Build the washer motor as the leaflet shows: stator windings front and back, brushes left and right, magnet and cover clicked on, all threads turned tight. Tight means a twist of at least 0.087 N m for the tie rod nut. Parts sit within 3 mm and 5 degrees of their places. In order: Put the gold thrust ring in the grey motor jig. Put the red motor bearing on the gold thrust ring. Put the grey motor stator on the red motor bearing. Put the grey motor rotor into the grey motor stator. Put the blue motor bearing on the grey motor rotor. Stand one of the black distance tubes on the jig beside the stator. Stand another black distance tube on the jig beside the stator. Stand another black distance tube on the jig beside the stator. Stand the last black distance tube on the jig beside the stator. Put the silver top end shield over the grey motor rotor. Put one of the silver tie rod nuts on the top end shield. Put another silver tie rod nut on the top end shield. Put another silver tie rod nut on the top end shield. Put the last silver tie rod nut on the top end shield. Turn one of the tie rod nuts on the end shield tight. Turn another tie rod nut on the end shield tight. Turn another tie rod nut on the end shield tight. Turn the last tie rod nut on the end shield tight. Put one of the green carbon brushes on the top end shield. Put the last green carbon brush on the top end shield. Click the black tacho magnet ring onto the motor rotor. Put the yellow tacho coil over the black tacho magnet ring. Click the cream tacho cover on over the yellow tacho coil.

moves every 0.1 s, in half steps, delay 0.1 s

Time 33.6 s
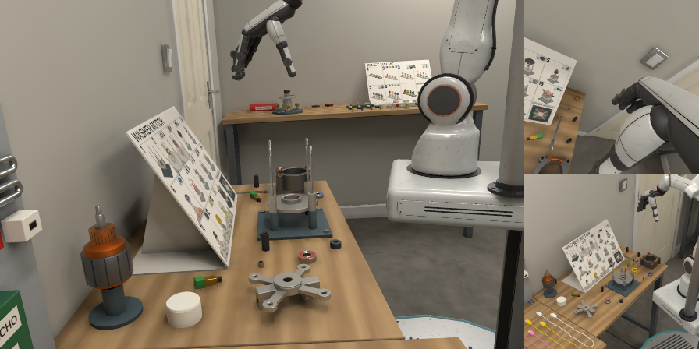C516 R500509549500600500406500534136t521485675i530648677m506649678r482650673l460647646e622441488

hold
B499504504
B495514513
B490527526
R502498494 B484539538
B480548547
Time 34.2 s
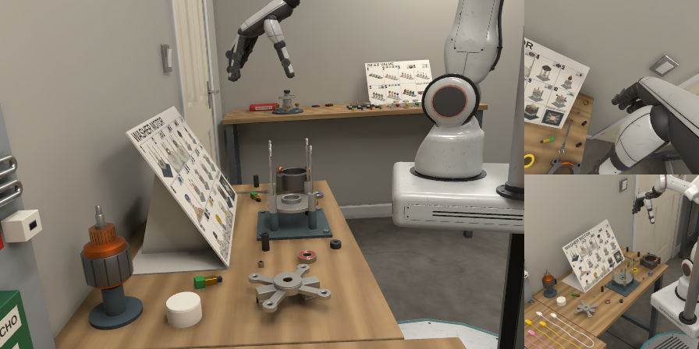C516 R497509534500600499404500529136t521485675i530648677m506649678r482650673l460647646e622441482

B478553551
B478555554
B478554554
B480549550
B483541541
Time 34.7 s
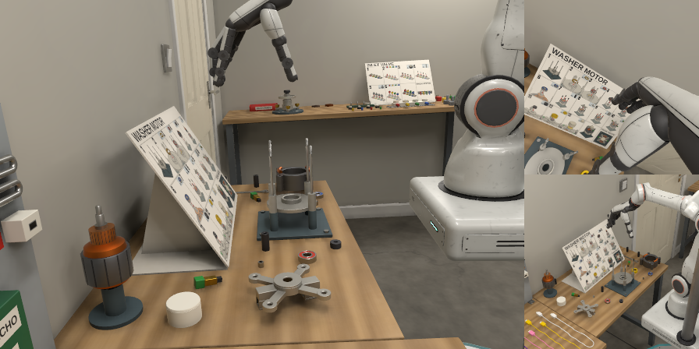C516 R495509476500600500400500510136t521485675i530648677m506649678r482650673l460647646e627441451

B488531531
B493518519
hold
hold
hold
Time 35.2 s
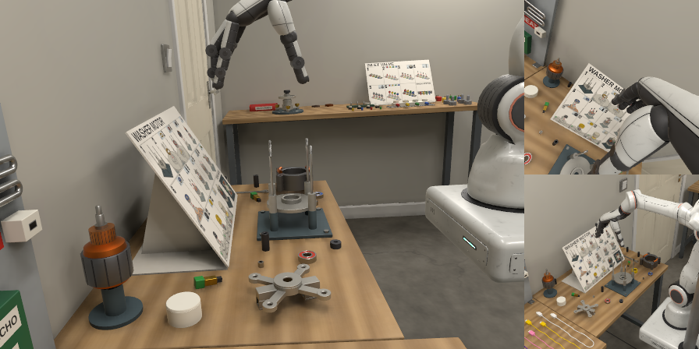C516 R497509454500600500400500501136t521484675i530648677m506649678r482650673l460647646e632441437

hold
hold
hold
hold
hold
Ri498500500m500486500r500495501
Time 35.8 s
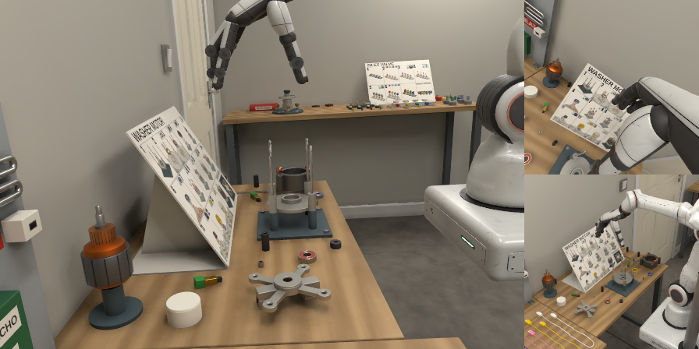C516 R497509454500600500400500501136t521484675i530648677m506649678r482650673l460647646e632441437

Ri495500500m500451489r500467498l501482507
Ri493500499m502423457r502420471l506440504
Ri494500499m503434436r503418436l510413471
Rm504467449r502451429l507433437
Rr501488454l503474440
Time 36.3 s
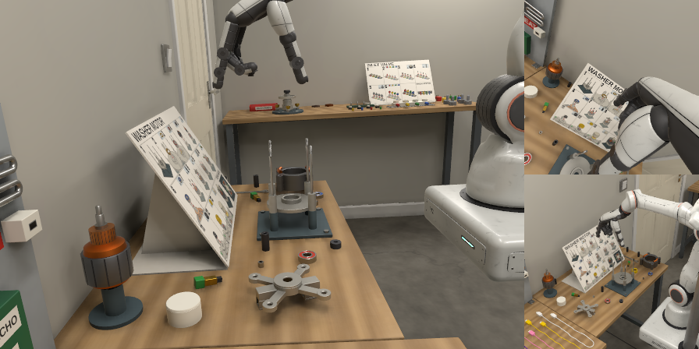C516 R497509454500600500400500502103t521484675i523648676m507570635r484569641l467582647e632441437

Rm500498491r501500484
Rm500500493r501501495l501500494
Rt509504502i505498502l501500498
Rt506507501i508493502r500500498
Rt502522504i507485504
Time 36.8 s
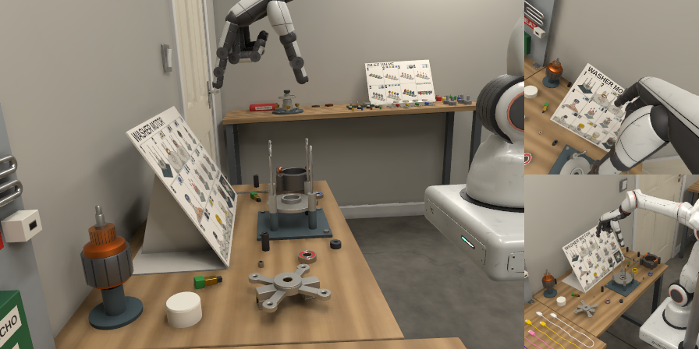C516 R497509454500600500400500502099t524485676i523648676m509562606r486557595l470554588e632441437

Rt496534505i505485504
Rt497532503i502485503
Rt501532500i501485502
Rt503532497i499485501
Rt504529496i499488500
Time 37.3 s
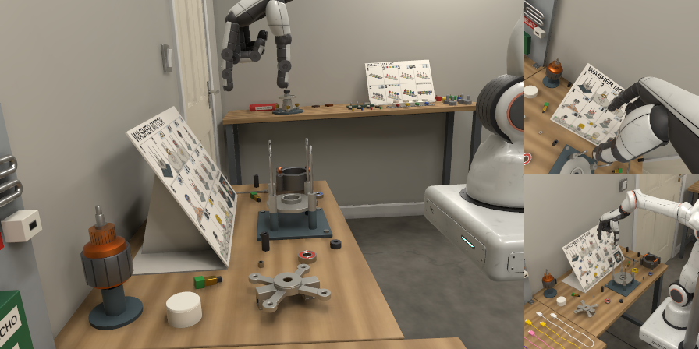C516 R497509454500600500400500501045t525527681i531625682m509562606r486557594l470555586e632441437

Rt503523496i499491500
Rt502515496i500494499
Ri500495499
Ri500496499
Ri500495499
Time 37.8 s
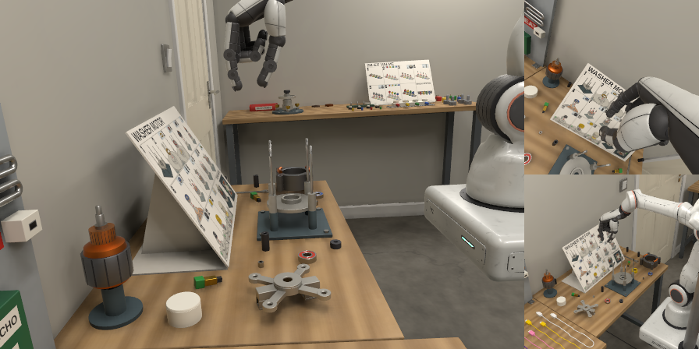C516 R497509454500600500400500501002t529562675i530609681m509562606r486557594l470555586e632441437

Ri500495499
R496506515i500495499
R489516534502500501500i500496499
R480528557i500497499
R475538574500500503500i500497499
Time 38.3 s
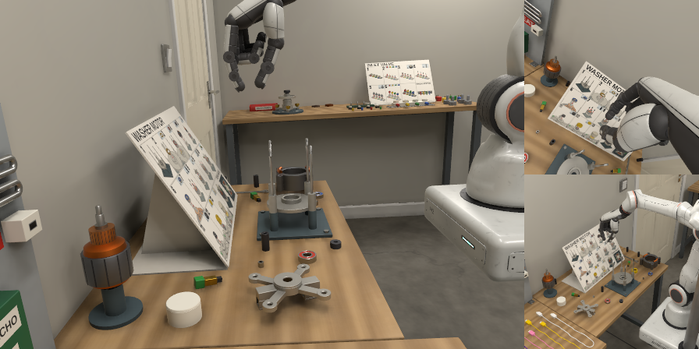C516 R496510458500600500400500501000t529563674i530602680m509562606r486557594l470555586e630441437

R473544584502502504500i500498499
R470544587504502505500
R469544589
R471544590504502505500
R472544589504502505500
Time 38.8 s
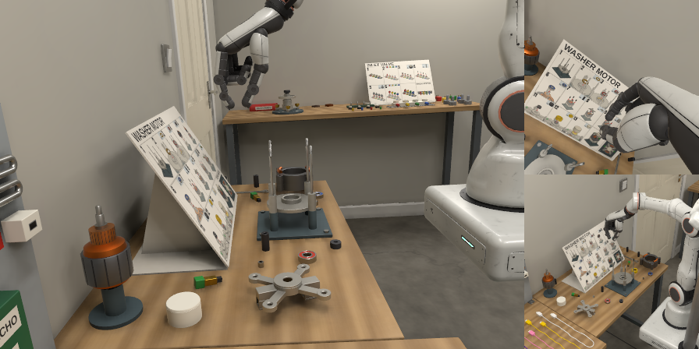C516 R487522480498600501400498502000t529563674i530599678m509562606r486557594l470555586e615440441

R472542589504500505500
R470544587504500505500
R470544587505502506500
R470544587
R470542587505502504500
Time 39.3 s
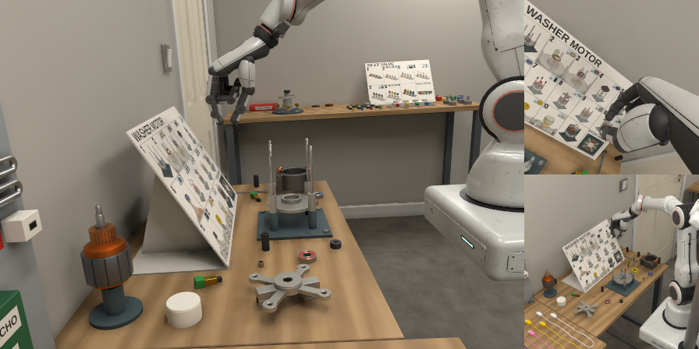C516 R479535505494600503400494503000t529563674i530599678m509562606r486557594l470555586e599442452

R469544586505502506500
R466546587
R462548579504500505500
R454550573505500506500
R446556560506500505500
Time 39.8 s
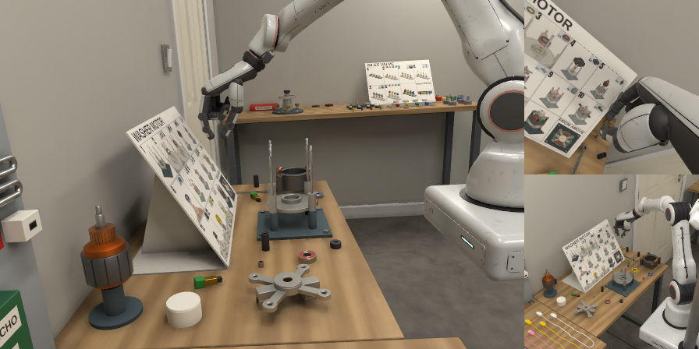C516 R469548528492600505400492503000t529563674i530599678m509562606r486557594l470555586e583451467

R435562547
R429564535505500504500
R426566530506498505500
R429562525506498505500
R432564522
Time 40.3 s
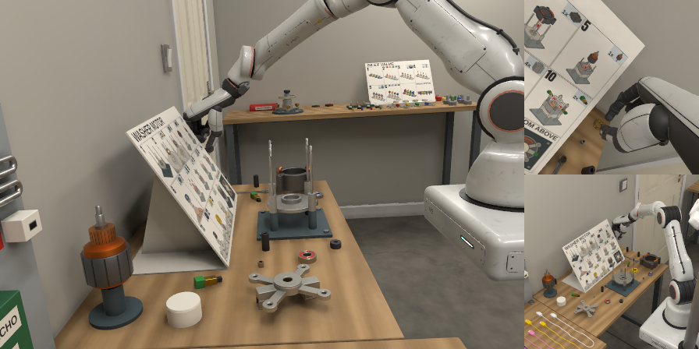C516 R452566542491599508400490502000t529563674i530599678m509562606r486557594l470555586e567467480

R448554516504500505500
R464540511504500505500
R479518505
hold
hold
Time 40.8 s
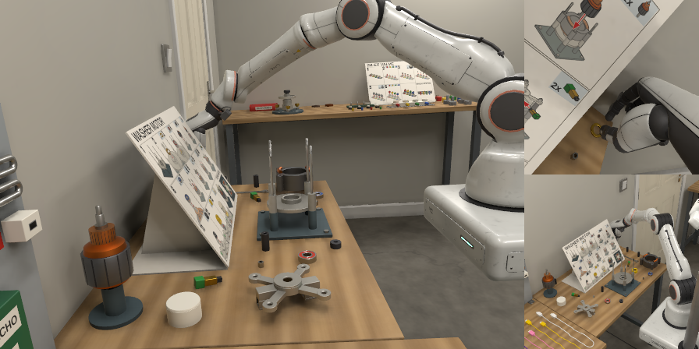C516 R440579547489599510401489501000t529563674i530599678m509562606r486557594l470555586e557481485

hold
hold
hold
hold
R502494497
hold
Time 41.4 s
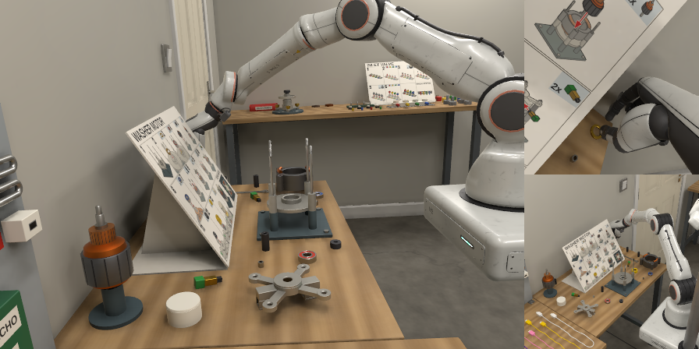C516 R439579546488599511401488501000t529563674i530599678m509562606r486557594l470555586e557481485

hold
hold
R502512501503500500500
R502528504
R502536504
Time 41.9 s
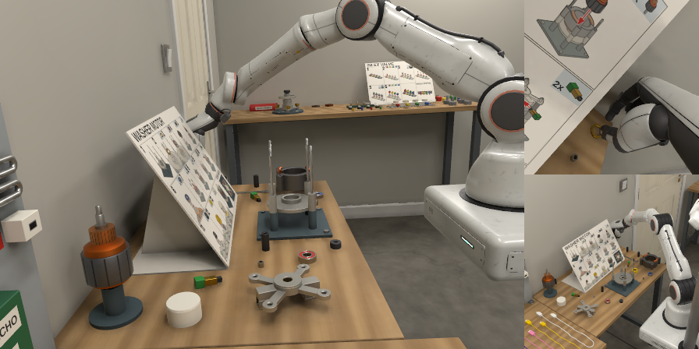C516 R440581547489599512401488501000t529563674i530599678m509562606r486557594l470555586e557481485

R499532504
R499522502
R500514500
hold
R503500500
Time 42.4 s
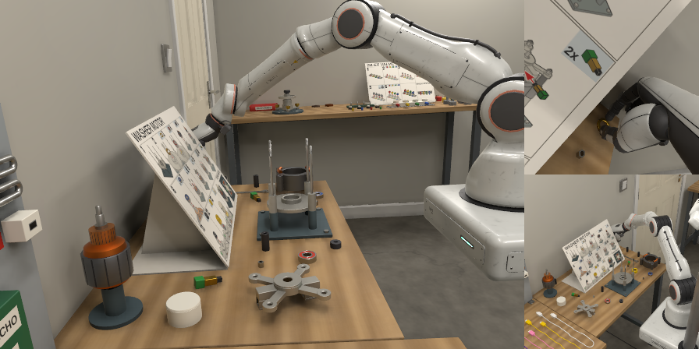C516 R439588548489599512401488501000t529563674i530599678m509562606r486557594l470555586e555485487

Rt501500500
hold
Ri500493500
Ri500494500
Rt500498500i500494500
Ri500494500
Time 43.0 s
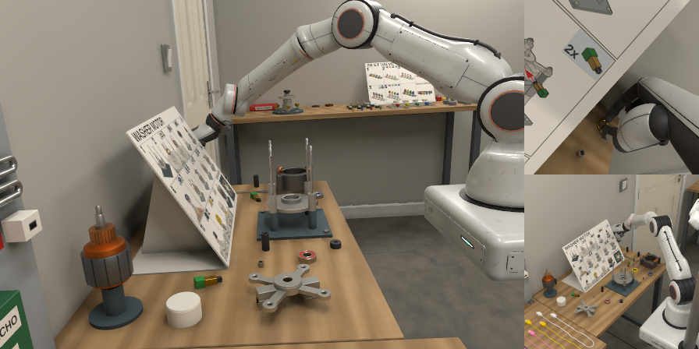C516 R439588548488599512401488501000t530564674i530595679m509562606r486557594l470555586e555485487

hold
Rt501500500i501494500
Rt501502500i501493499
Rt501505500i500491499
Rt501507499i498489497
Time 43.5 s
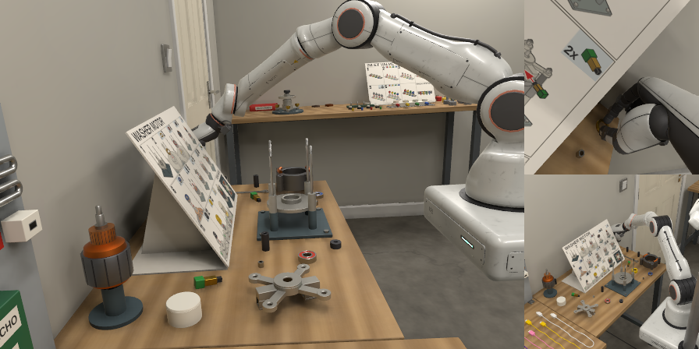C516 R439588548488599512401488501000t530561675i531591680m509562606r486557594l470555586e555485487

hold
hold
R501502498t500503497i500495498
R501500498t500504496i500494498
Rt500506495i500493498
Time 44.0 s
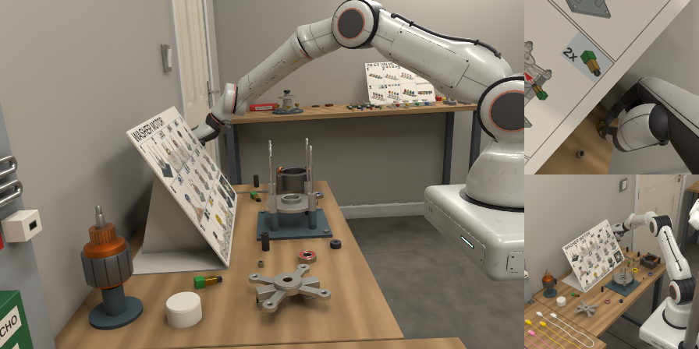C516 R439587548488599512401488501000t530561675i530590679m509562606r486557594l470555586e555485487

Rt501508495i499490497
Rt502511496i499488496
Rt502513497i499487496
Rt505513497i500492499
Rt507513496i500493499
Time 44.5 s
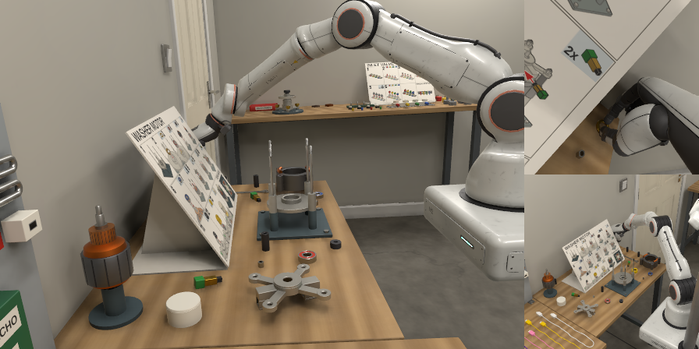C516 R439588548488599512401488501000t529560674i530590679m509562606r486557594l470555586e555485487

Rt508511496i500491499
Rt507508497
Rt504508497
Rt500508497
Rt497509496
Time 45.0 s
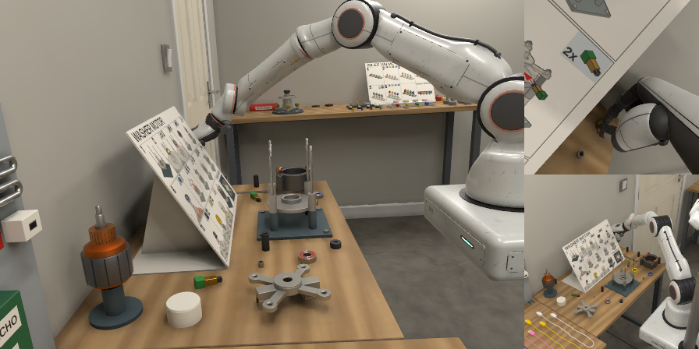C516 R439587548488599512401488501000t536563674i531592681m509562606r486557594l470555586e555485487

hold
hold
hold
R501490498
R501480498
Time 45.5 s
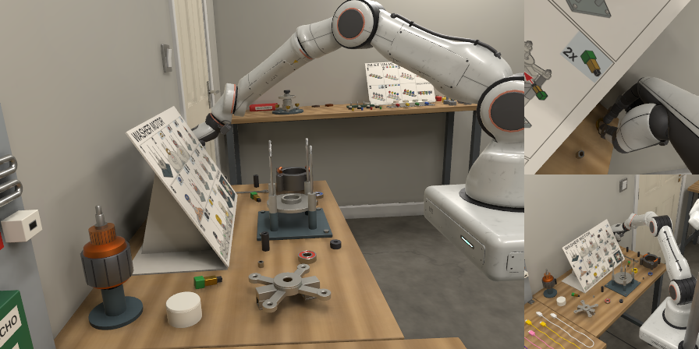C516 R439587548488599512401488501000t533563674i531592681m509562606r486557594l470555586e555485487

R501472498
R501474498
R501484498
hold
hold
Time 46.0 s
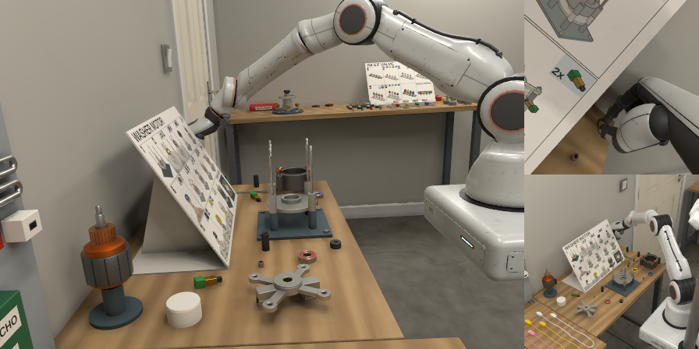C516 R439583548488599512401488501000t532563674i531592681m509562606r486557594l470555586e556483486

R519482491500506497500
R537466483500514497500
R556446474500522497500
R571438468498528493500
R576430464499532492500
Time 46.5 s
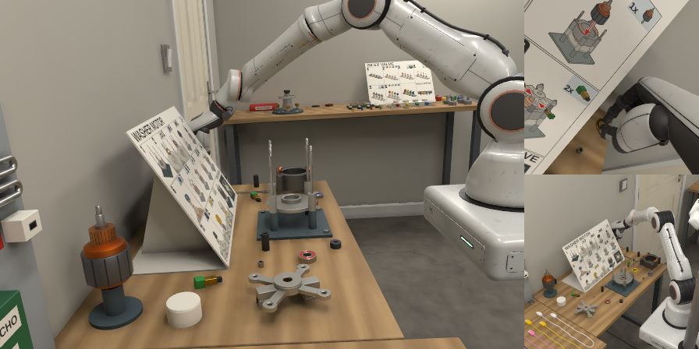C516 R446577545491599512401490511000t532563674i531592681m509562606r486557594l470555586e561473481

R577432463497532490500
R577434460497532490500
R576438454498532493500
R568446446499530494500
R557454440500528497500
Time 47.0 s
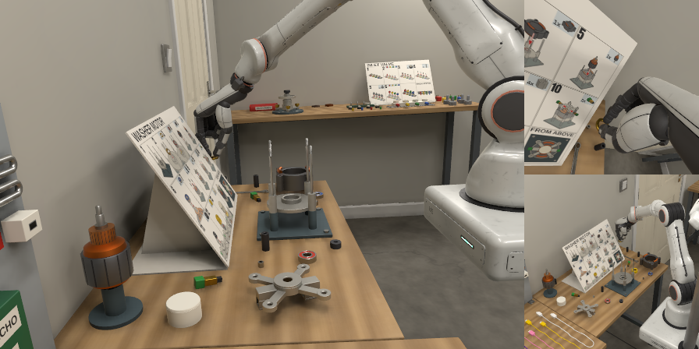C516 R467559534499599511409495540000t532563674i531592681m509562606r486557594l470555586e578453466

R550462435501528498500
R550466430501528498500
R549466427501528498500
R550464422501530498500
R553462418501532498500
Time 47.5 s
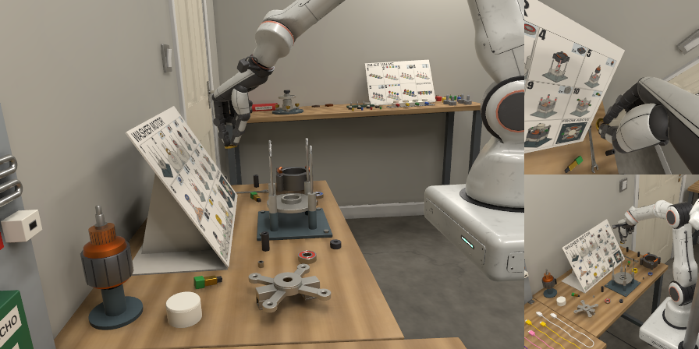C516 R481549516501599511423494563000t532563674i531592681m509562606r486557594l470555586e595443451

R556462414501534498500
R556462414501534498500
R554462413503534500500
R553464415501534498500
R555470412501534498500
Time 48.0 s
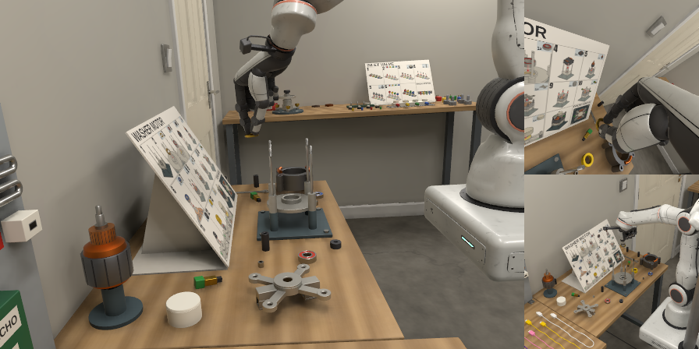C516 R496539493503599513446490583000t532563674i531592681m509562606r486557594l470555586e612440441

R554478413501534498500
R554486410500534497500
R549498417501532496500
R535514439499524494500
R523534459498516496500
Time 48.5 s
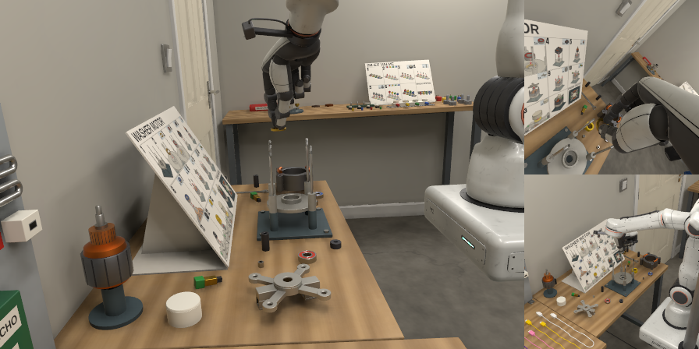C516 R511533470505599515475487596000t532563674i531592681m509562606r486557594l470555586e618440440

R511556481
R504572495
R500574500
R502578501
R502576501
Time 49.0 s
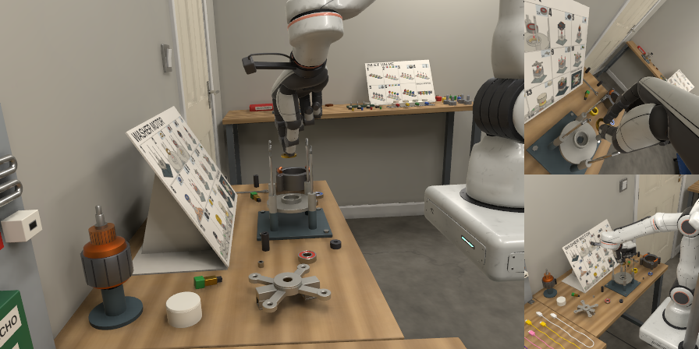C516 R514549464508599514481487597000t532563674i531592681m509562606r486557594l470555586e610440439

R501572498
R501558498
R502540501
R502518501
hold
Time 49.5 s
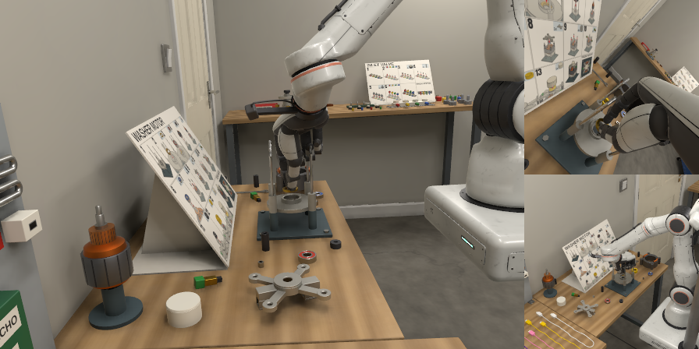C516 R514567464508599514482488598000t532563674i531592681m509562606r486557594l470555586e599441437

R500498500
hold
R502500501
R504506505498500499500
R502510507498502499500
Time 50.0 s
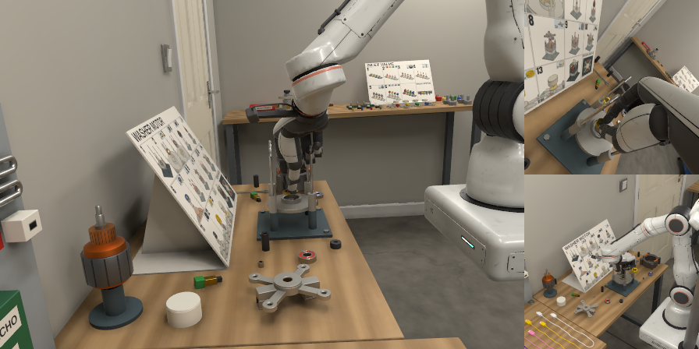C516 R514568464508599514481488598000t532563674i531592681m509562606r486557594l470555586e599442437

R501512506
R500510503
R502506501
R502502501
hold
